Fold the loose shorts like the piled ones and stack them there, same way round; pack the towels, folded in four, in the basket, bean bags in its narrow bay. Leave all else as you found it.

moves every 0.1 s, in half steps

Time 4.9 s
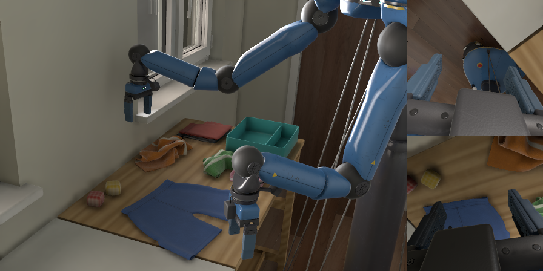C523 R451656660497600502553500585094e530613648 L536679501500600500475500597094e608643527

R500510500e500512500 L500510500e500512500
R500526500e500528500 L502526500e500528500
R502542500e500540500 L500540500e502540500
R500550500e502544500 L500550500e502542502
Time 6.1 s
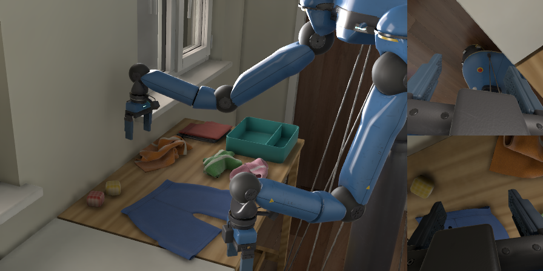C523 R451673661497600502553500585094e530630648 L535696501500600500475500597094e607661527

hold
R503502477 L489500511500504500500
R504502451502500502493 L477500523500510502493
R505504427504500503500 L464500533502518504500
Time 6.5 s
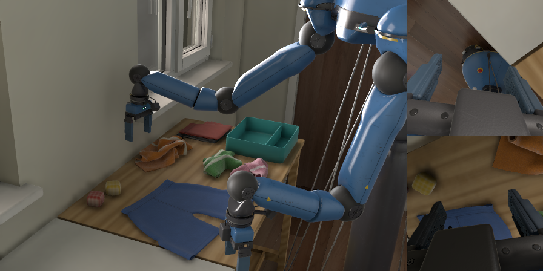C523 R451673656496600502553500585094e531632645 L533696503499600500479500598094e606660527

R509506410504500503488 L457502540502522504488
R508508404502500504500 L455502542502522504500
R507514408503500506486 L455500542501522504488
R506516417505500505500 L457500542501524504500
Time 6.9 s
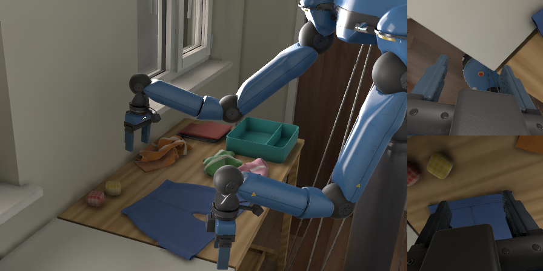C523 R453675635493600506553499585078e535636635 L523697512497600502495498600078e600659528

R506520421504498503495 L461500541502524504495
R505520425502498504500 L463502539502524504500
R503524429503500506495 L464504537502524504495
R502526433503500506500 L466504535502522504500
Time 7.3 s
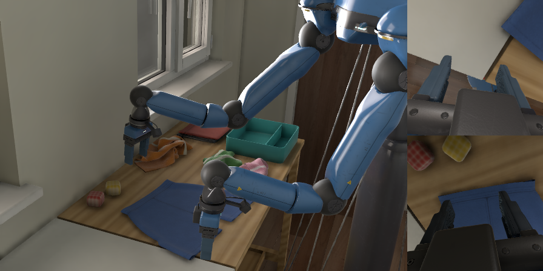C523 R454679621490599508552498585068e537638627 L515697520496600503512497599068e594657529

R502528437504500503495 L470502532502522504495
R501530443504500503500 L472504530502522504500
R500530450503500506496 L474506530501524504496
R498532456503500506500 L477506529501524504500
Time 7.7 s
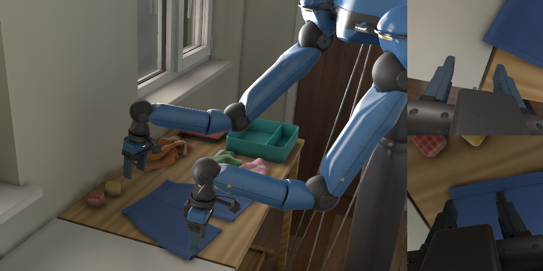C523 R454687606486598512553497585059e538638621 L508698528494600506531497595059e590655531

R497534460503498506495 L477504527502524504495
R495536464503498506500 L479506525502522504500
R494538469504500503496 L483508522502522504496
R493538475504500503500 L485510522502522504500
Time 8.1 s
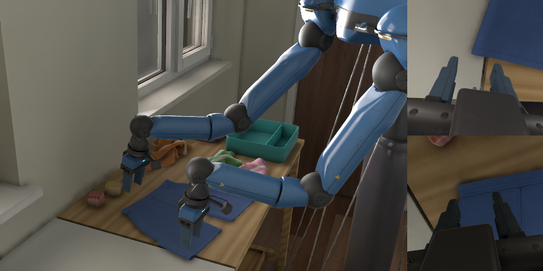C523 R453694599483598514552497585049e538636616 L504700533493599508546496589050e587654532

R491540479502500504500 L487514522501518504497
R494554483 L490532519500510502500
R492560487498500502497 L492550515
R495554493 L493552511
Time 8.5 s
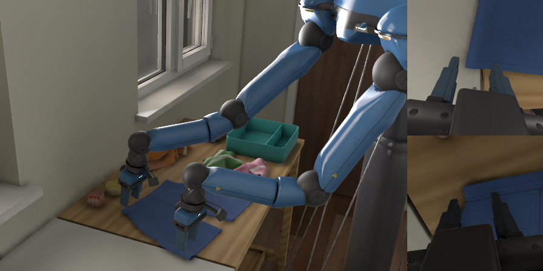C523 R451705594482597516553496585046e534631613 L501706537492599510555496583047e585653533

R495540495 L497540508
R498520496 L499520504
R500504498
R502500500 L502500500
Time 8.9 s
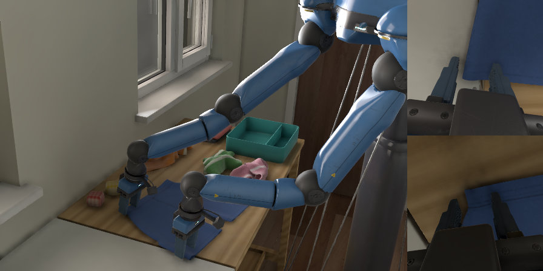C523 R450712593481597516553497585047e531626611 L500713539492599510555496583047e585653533

hold
hold
hold
R500504502 L500502500
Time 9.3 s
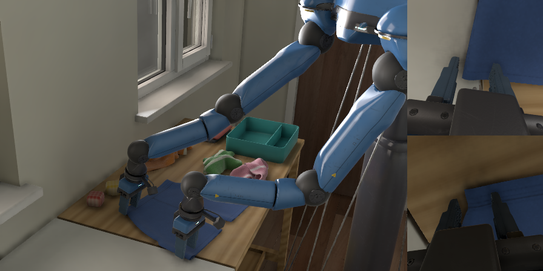C523 R451713593481597515552497585047e531626611 L500713539492599510555496583047e585653533

R500510502 L500508500
R498514500 L500512500
R498512500 L498510500
hold
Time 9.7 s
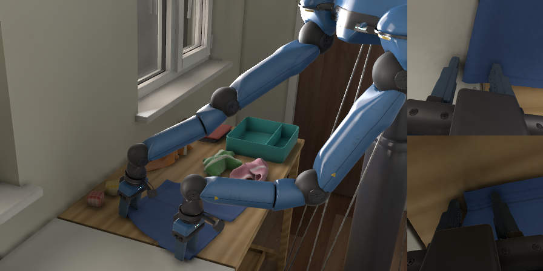C523 R450715594481597516552497585047e527621610 L500715539492599510555496583047e585653533

hold
hold
Re489478495
hold
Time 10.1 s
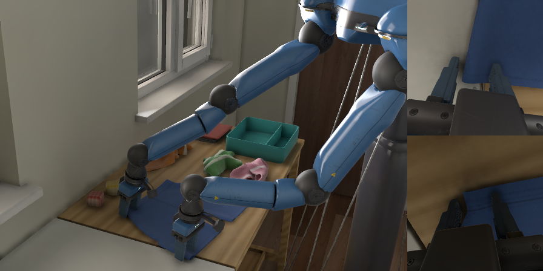C523 R450715594481597515552497585047e526618610 L500715539492599510555497583047e585653533

hold
hold
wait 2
R502500502 L500502500
R502502502 L500504500
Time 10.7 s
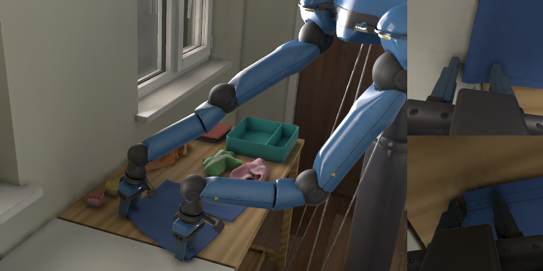C523 R450715594481597515553497585047e526618609 L500715539492599510555496583047e585653533

hold
hold
hold
R502494500e481468490
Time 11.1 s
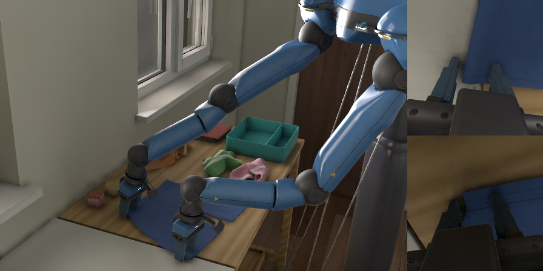C523 R451716594481597515553497585046e526618609 L500716539492599510555496583047e585653533

R502488498e472448487
R500486498e481464490
R498490498502500498500e496488499
R498492498e500498500
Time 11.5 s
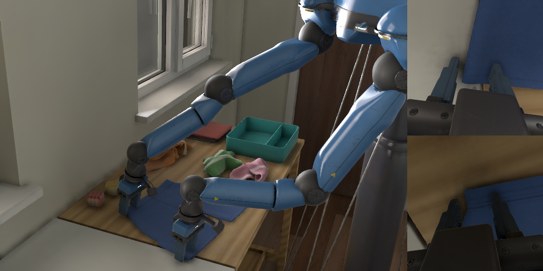C523 R450713593482597516552496585047e522610608 L500716539492599510555496583047e585653533

R500496500500500500500e498498498
R500498500
hold
hold
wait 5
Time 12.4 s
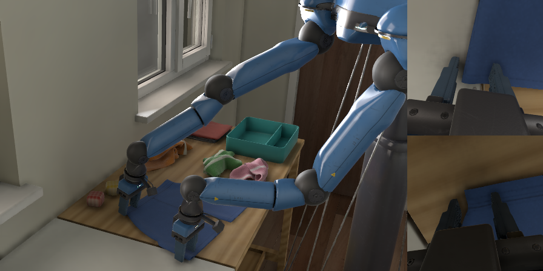C523 R450713593482597516552496585047e522610608 L500716539492599510555496583047e585653533

R498498500
R496496499
R494494499
R492492499e513528504
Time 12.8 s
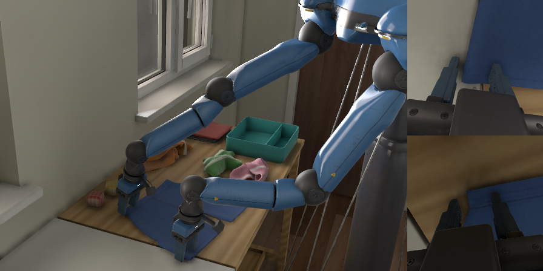C523 R449712593482597516552496585047e523613608 L500716539492599510555496583047e585653533

R494490499e519536506
R496486499e523540507
R498484500
R502482500
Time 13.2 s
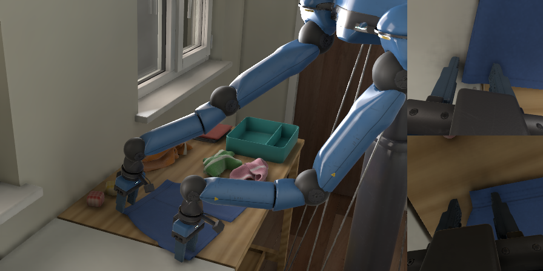C523 R448710593482597516552496585047e527621610 L500716539492599510555496583047e585653533

R506480501
R508480501
R508482503
R508486501
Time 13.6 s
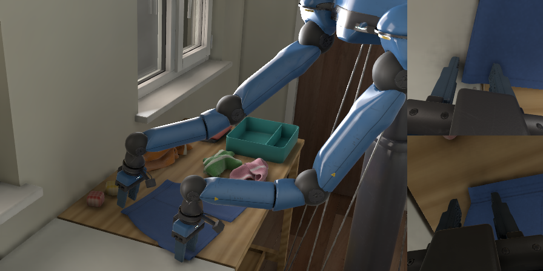C523 R449706593481597516552496585047e533628612 L500716539492599510555496583047e585653533

R508492501
R504496501
hold
R500498500
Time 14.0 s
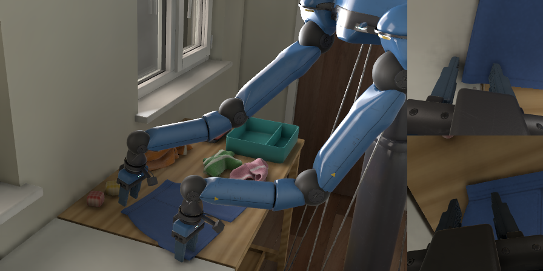C523 R451704593482597516552496585047e534630612 L500716539492599510555496583047e585653533

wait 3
R500500500
R500506500
R500514500e502518502 Le502516500
R500522500e504532501 Le502528500
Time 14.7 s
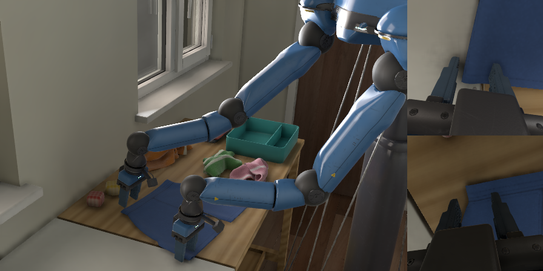C523 R451706593481597516552496585047e534631612 L500716539492599510555497583047e585654533

R500526500e504534501 Le502530500
R500522500e502526502 Le500524500
R500518500e502518502
hold
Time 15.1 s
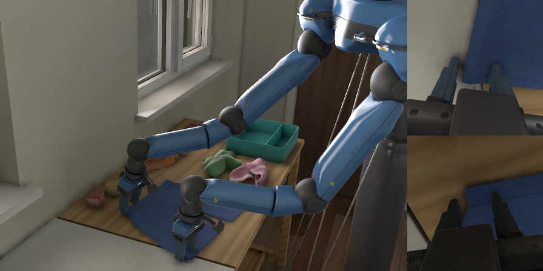C523 R451711593482597516552496585047e534638612 L500716539492599510555497583047e585660533

hold
hold
hold
R500502500
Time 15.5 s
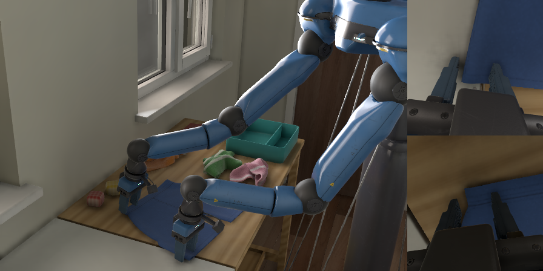C523 R451711593481597516552496585047e534638612 L500716539492599510555496583047e585660533

R500510500 L500502500
R500518500 L500504500
R500520500
R498518500 L502502502
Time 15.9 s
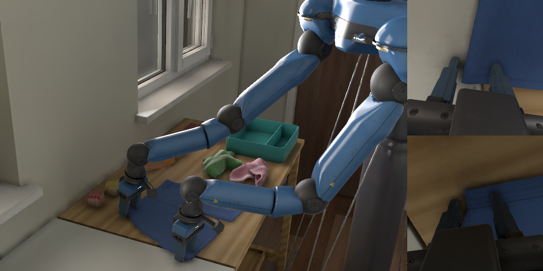C523 R450715593482597516552496585047e533636612 L500716539492599510555496583047e585660533

R498514502 L502502502
R500510502
L500504500
hold
R500506500 L500506500
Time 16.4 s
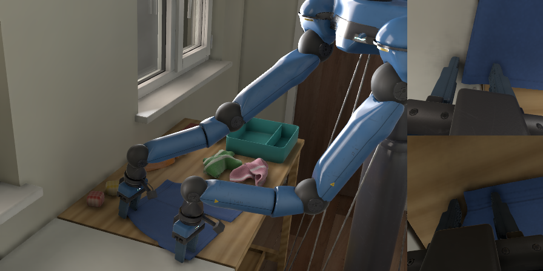C523 R450716593482597516553496585047e531634611 L500716539492599510555496583047e585660533

hold
R500508500
hold
hold
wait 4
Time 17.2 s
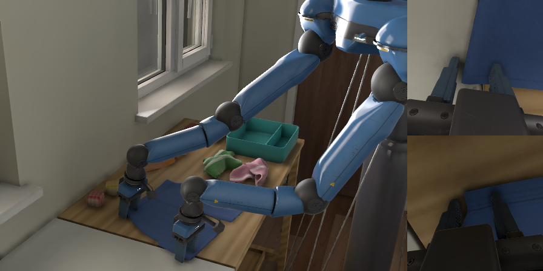C523 R450716593482597516553496585047e531633611 L500717539492599510555496583047e585660533

R500508502498500500494 L500506500500500500493
R502506502 L500506502
R502506504500500500488 L501506504500500500488
R503508506 L503506506
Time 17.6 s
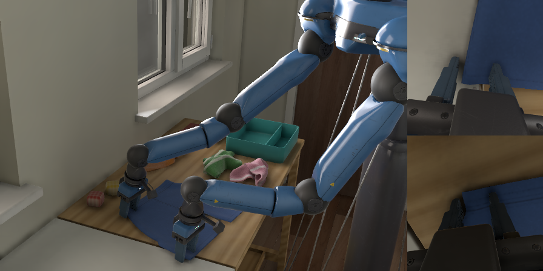C523 R450716594482597516553496585041e532634612 L500717539492599510555496583047e585660533

R505506505498500500488 L505506507500500500482
R505506507 L505506505
R503508508500500500493 L502506504500500500493
R505508507 L505506505
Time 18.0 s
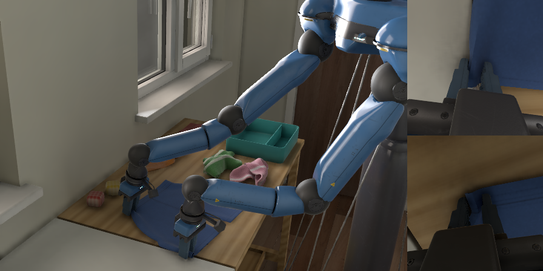C523 R451716595481597516552496585022e534637613 L501716541492599510555496583022e585660534

R505508507500500500494 L505506505500500500494
R505508509 L505506505
R503510508500500500494 L505508505498500500495
R505510509 L505508507
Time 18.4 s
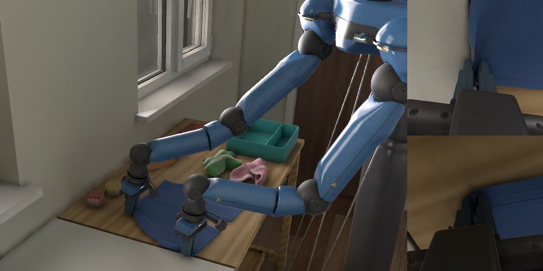C523 R452716596481597516552497585011e535639614 L502716542491599509555497584011e586661534

R505508509500500500497 L505508505500500500497
R505510509 L505508505
R503510510 L505510505
R505508509 L507510507
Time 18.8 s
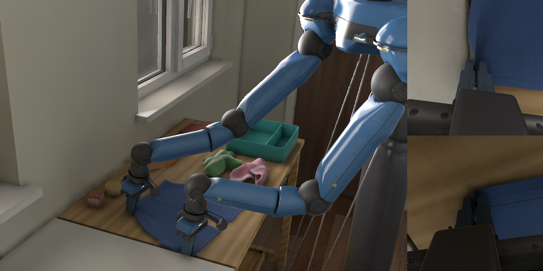C523 R452716597481597515552497585008e536641615 L502716542490599510555497584007e587661534

hold
L507508505
hold
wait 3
R503506506 L506506503501502496500
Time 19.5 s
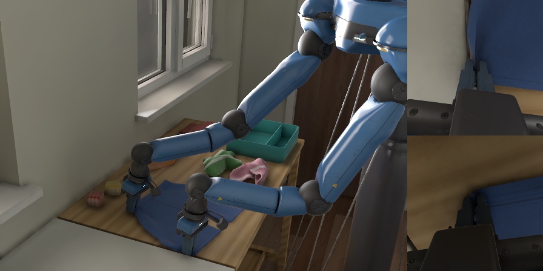C523 R453716597481597515552497585008e537641615 L502716543490599509555498584007e588661535

R503502506 L506500503
R503502506498500500500 L505496505501502496500
L505490505503504494500
R503496506496500501500 L505482507505504495500
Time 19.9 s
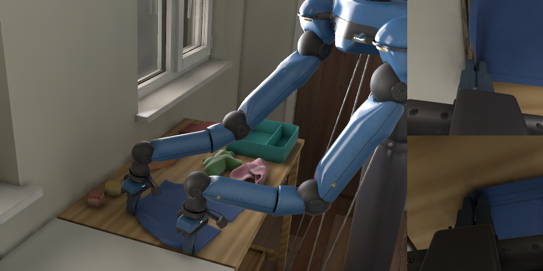C523 R453715598481597514552498585008e538643616 L503714543493599511556495583006e587661534

R503488506496500502500 L503474506506500497495
R503484506496500502500 L505470507506500499500
R505482505496500502500 L507468511506500499500
R505480507494500503500 L510466513504500499500
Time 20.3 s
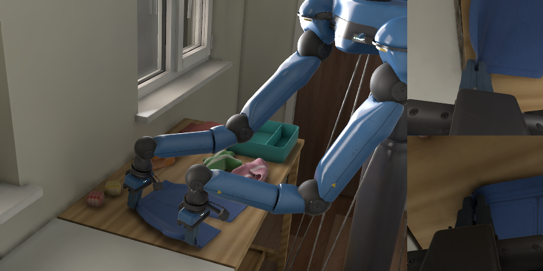C523 R454712599479597511552502585008e541646618 L504708545494599515556491583003e587661534

R505480511494500503500 L510464517504500499500
R508480515495500505500 L515464524506500499500
R510480515495500505500 L518464528508500499500
R512480519492500503500 L520464532508500499500
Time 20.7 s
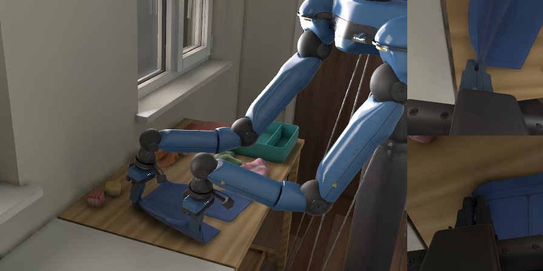C523 R455708601476597507552507585008e546650621 L507701550493598519556488582003e588662535

R513480521492500503500 L525466537508500499500
R515480524495500505500 L528468543506500499500
R517482526495500505500 L528468549506498499500
R518484530493500505500 L533470554508498499500
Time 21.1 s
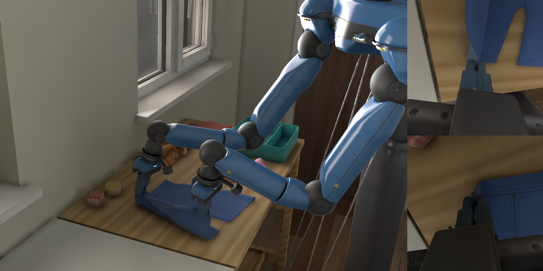C523 R459703607472596501552514585008e551655625 L513692561493597524555483582003e591663537

R518486532493500505500 L537474556510500499500
R520488534493500505500 L540478559510500499500
R523488535492500503500 L540480563508500499500
R523492537492500503500 L541486567508500499500
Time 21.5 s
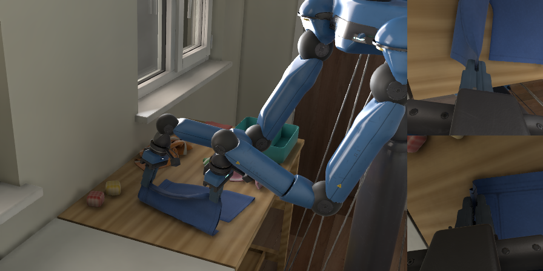C523 R464700615469595495551521584008e558660630 L522688574493595530555478581003e596664540

R523494537493500505500 L541490569508498499500
R523498537493502505500 L545496569508500497500
R523500537493502505500 L545500569508500497500
R523502535493500505500 L543506567508500497500
